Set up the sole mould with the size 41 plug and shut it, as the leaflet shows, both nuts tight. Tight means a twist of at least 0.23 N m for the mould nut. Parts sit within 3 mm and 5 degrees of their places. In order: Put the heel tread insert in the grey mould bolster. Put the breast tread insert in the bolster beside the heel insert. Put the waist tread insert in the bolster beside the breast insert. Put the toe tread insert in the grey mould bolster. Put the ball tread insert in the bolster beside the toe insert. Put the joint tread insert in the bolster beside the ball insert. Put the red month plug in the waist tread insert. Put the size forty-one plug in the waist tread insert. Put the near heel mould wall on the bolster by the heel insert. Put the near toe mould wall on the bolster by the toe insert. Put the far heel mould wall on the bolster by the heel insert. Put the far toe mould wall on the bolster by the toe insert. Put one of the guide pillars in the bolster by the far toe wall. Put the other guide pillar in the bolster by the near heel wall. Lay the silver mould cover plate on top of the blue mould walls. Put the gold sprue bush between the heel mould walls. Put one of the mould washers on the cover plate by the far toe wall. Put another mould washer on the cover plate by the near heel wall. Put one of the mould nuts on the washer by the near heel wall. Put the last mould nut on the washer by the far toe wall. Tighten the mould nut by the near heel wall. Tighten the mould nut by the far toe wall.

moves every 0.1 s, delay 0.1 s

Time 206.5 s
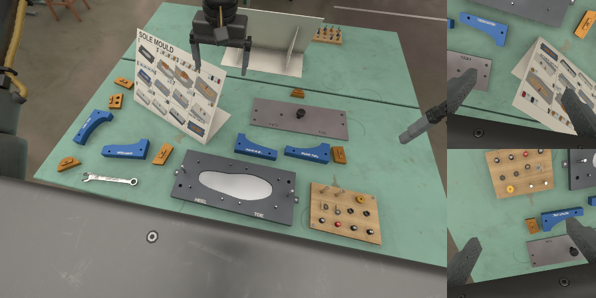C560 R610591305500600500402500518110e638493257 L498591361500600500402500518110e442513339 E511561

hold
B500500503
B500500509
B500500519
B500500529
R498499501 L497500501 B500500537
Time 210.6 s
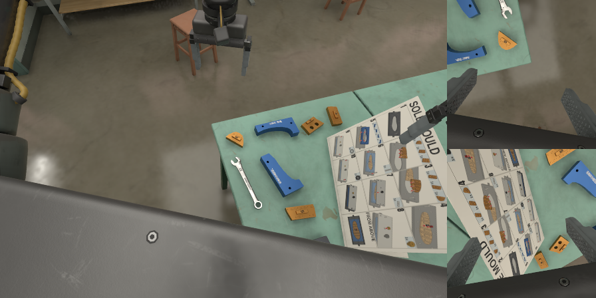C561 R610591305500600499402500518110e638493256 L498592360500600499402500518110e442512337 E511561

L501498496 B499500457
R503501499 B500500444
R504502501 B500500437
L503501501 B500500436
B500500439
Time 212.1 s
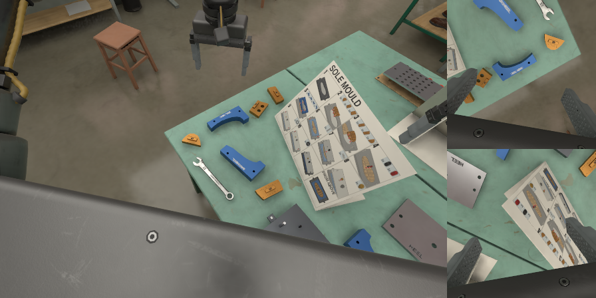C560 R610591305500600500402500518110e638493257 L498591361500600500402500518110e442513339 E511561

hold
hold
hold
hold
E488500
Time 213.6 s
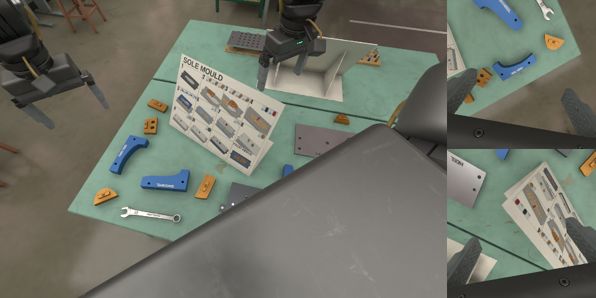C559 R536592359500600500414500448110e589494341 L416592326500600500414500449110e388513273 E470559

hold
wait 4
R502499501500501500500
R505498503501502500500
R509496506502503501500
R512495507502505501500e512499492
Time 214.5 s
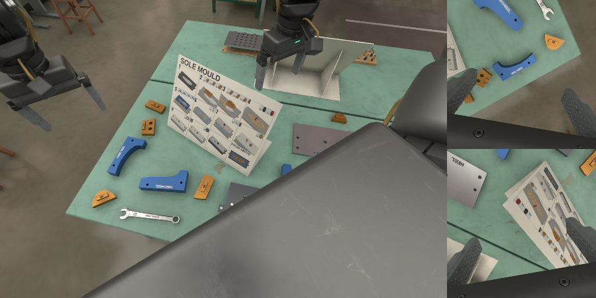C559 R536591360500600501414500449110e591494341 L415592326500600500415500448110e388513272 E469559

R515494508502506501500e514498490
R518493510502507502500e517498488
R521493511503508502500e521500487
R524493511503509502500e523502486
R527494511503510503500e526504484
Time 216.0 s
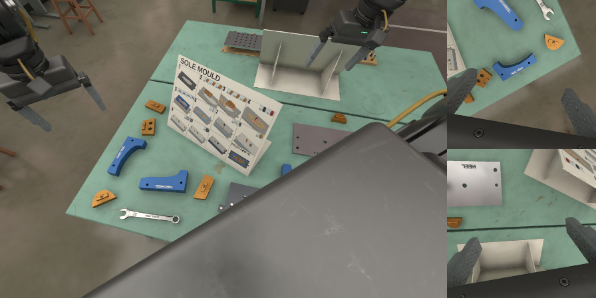C559 R573591371481597512402481497110e629513318 L415592326500600500415500448110e388513272 E469559

R507524499497507508500e518539496
R501525499497505508500e514540499
R495526499496503508500e510540503
R489526500495502508500e505540508
R483526500495500507500e501539512
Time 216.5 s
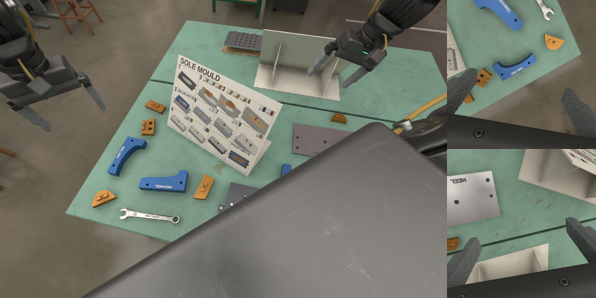C559 R575602371469595509405468507110e636529318 L415592326500600500415500448110e388513272 E469559

R478525501496498506500e496538516
R473522502497497505500e492533519
R471520503497496504500
R469517503497494503500
R467513503497493502500e481520526 Le500500500
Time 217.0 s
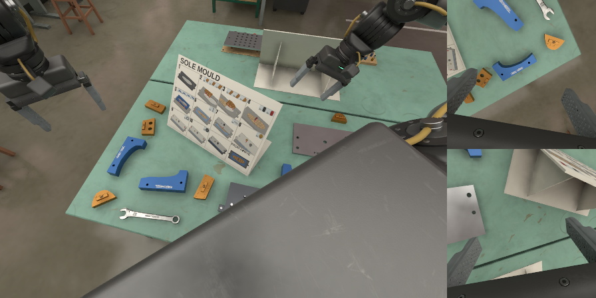C559 R562615372459591500409459506110e631548328 L415592326500600500415500448110e388513272 E469559

R467509505498492501500e479514527
R468506506500492499500e477508528
R470505506500492497500e475503528
R474502505500493496500e476497525
R477499505500493495500e475492525
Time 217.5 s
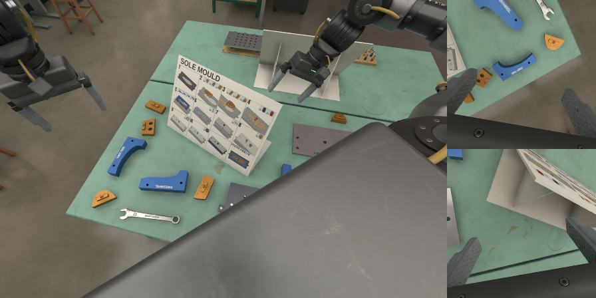C559 R547619374460591492409460495110e620552341 L415592326500600500415500448110e388514272 E469559

R482497504501494494500e475489522
R487496504501495492500e476486520 Le500499500
R491496505501496491500e477483518
R495494506501497491500e479483515
R497492507502498490500e480478513
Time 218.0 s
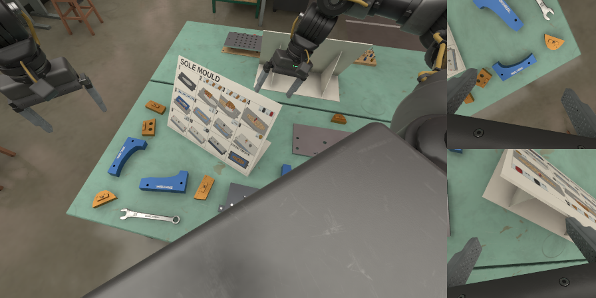C558 R540618376471595490406470486110e610547349 L415592326500600500415500448110e388514273 E469559

R500492507503499490500e482477510
R503490508503500491500e483478508
R505488508503500491500e486479506
R507489508503500492500e486481505
R507489508503500492500e489481503
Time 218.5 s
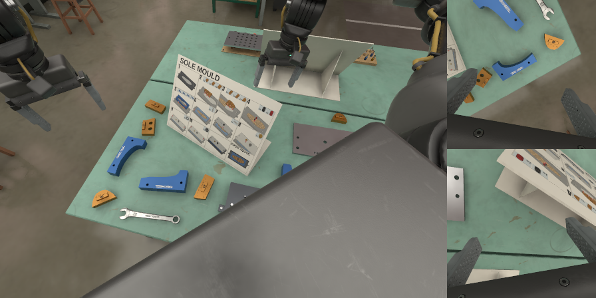C558 R540613380486599494402486484110e601536354 L415592326500600500415500448110e388513272 E469559

R507490507503501493500e490483502
R506491506502501494500e490486502
R505492504502501495500e493489501
R504493504502501496500e495489500
R504495503
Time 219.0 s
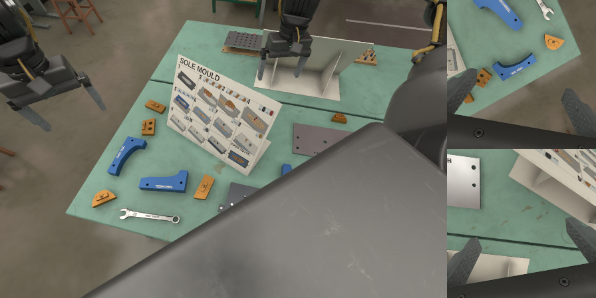C559 R543608384498600498401497484110e596528355 L415592326500600500415500448110e388513272 E469559

R502497502
hold
R500499500
hold
hold
hold
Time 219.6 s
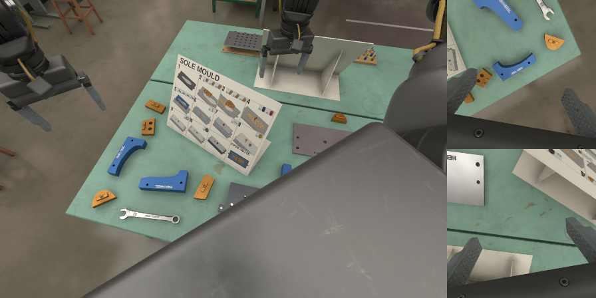C559 R544607384499600500401499485110e596526355 L415592326500600500415500448110e388513272 E469559

R506504504500501499460e502498499 L497505497500500500460e497498497
R515508509500502499460e505498497 L493512493500500500460e494497494
R528515516500503500460e511504495 L486522487500500500460e489498489
R538521520500504500460e517511494 L480532482500500500460e482506487
R545524522501505500471e519516493 L477538479500500500473
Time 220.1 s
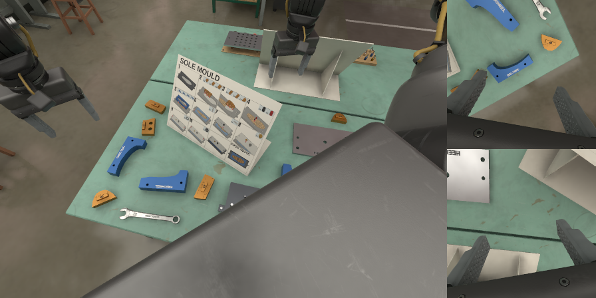C558 R554612390500600499401500489073e599528354 L410600321500600500415500448073e384513269 E469559

R548525522501505500500 L476540478
R550527520501505500500 L474541477
R551527517500506499500 L474541477
R551527514500506499500 L475541477
R551526512501505499500 L475540477
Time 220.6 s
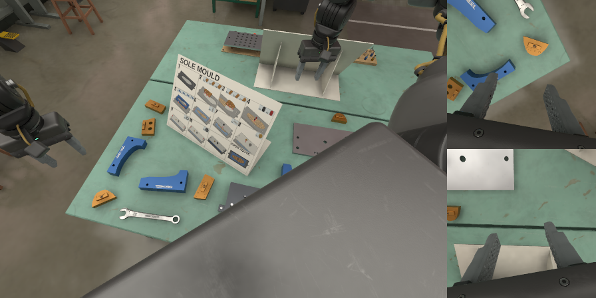C559 R579626400500600499400500498058e607537351 L398620310500600500415500448060e371526261 E469559

R553527510501505500500 L475541477
R553526507501506500500e513522493 L475541477
R554527504501506500500 L476540478
R553526502501505499500 L477536480
R553526500500505499500 L482528484
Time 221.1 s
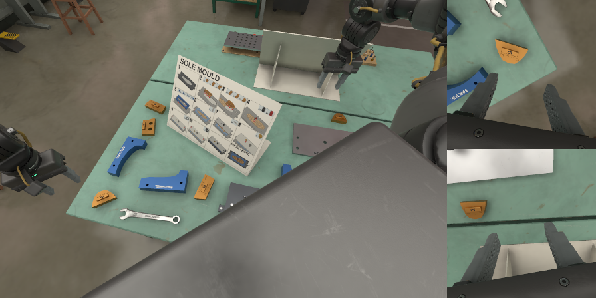C558 R605640404500600500400500508058e612547348 L386641299500600499415500448060e362540252 E469559

R553526498500505499500e503521498 L488518489501501500500
R551528495501505500500e504523496 L495508495
R546530494501505500500 L498503498500500500500e498506497
R531531496
R515535498
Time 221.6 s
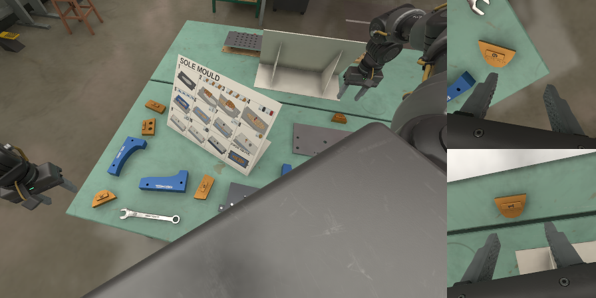C558 R627652402500600500401500515058e612555347 L383645296500600500414500448060e360544249 E469559

R503530500
R500524500
R499513500
R500505499500501500500
hold
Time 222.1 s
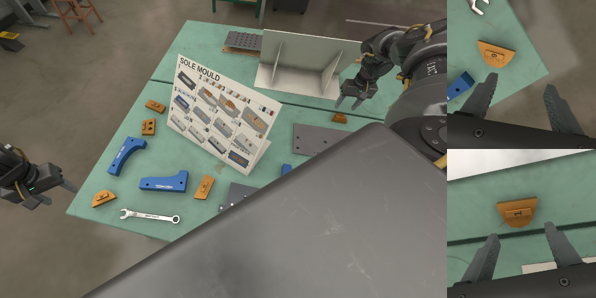C559 R629664402500600500401500516058e608564349 L383646296500600500414500448060e360544249 E469559

hold
L500500500
hold
R500500499
R500504496500502500500
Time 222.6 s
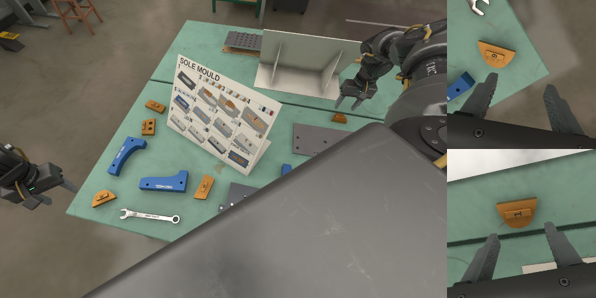C559 R629664402500600500401500516058e608564349 L383646296500600500414500448060e360544249 E469559

R500510493500504500500
R499519490500505500500
R499524490500505500500
R499522493500504500500
R500515498
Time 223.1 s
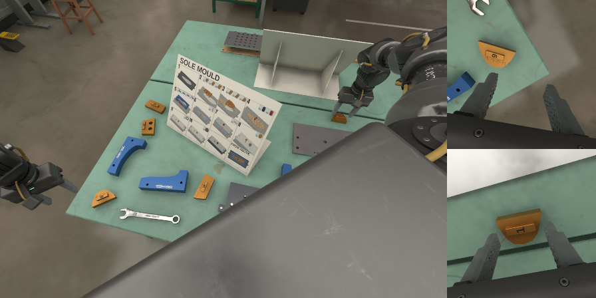C558 R629673398500600500403501524058e609569348 L383645296500600500414500448060e360544249 E469559

R500507500
hold
hold
R500500500501500500460
R500500500500500500460
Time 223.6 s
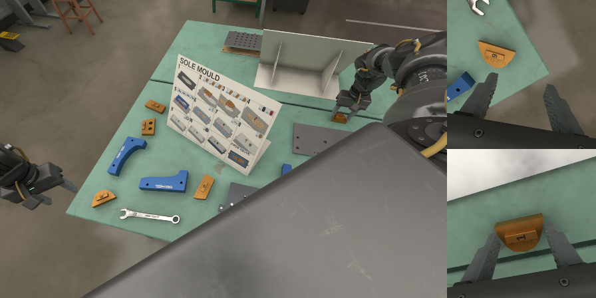C558 R629675398500600500403500524058e608570348 L383645296500600500414500448060e360544249 E469559

R500500500500500500460
hold
R500500499500500500460
R500500499500500500490
R500500499500500500490
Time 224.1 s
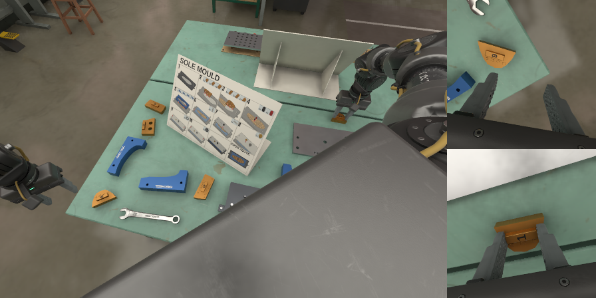C558 R629675398500600500403500524039e608570348 L383645296500600500414500448060e360544249 E469559

R500500500500500500490
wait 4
R500494500
R500487500
R500476500
R500470499
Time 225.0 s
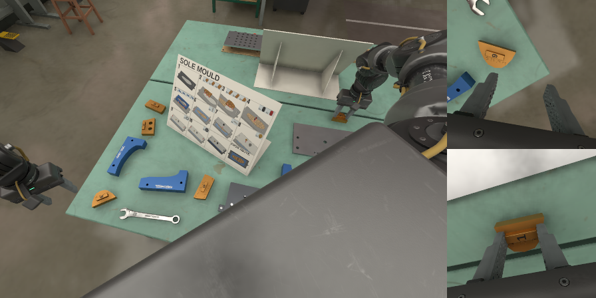C559 R629673398500600500403500524039e609568347 L383645296500600500414500448060e360544249 E469559

R500472499
R500480499
hold
R500497501
hold
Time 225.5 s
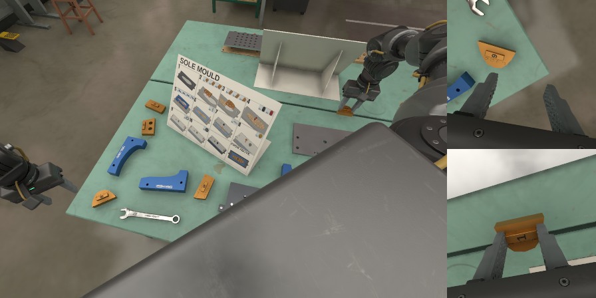C558 R629662398500600500403500524039e614561345 L383645296500600500414500448060e360544249 E469559

hold
hold
B500500497
B500500489
B500500476
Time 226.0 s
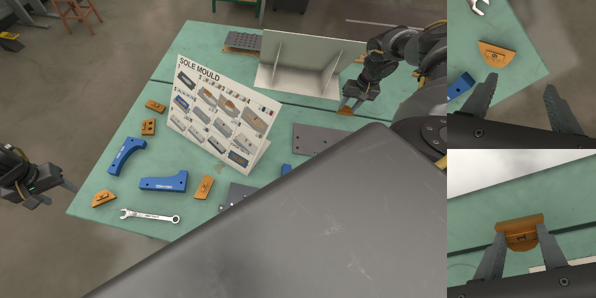C558 R629662398500600500403500524039e614561345 L383645296500600500414500448060e360544249 E469559

R502500499 B500500463
L502499501 B500500452
R502500499 L502499501 B500500443
R501500499 B500500435
R501499499 B500500430
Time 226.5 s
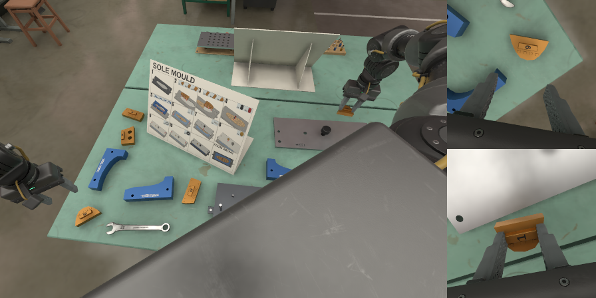C559 R629662398500600500403500524039e617561342 L383645296500600500414500448060e361544253 E469559

L500500500 B500500424
R501499499 B500500424
B500500423
B500500425
B500500430
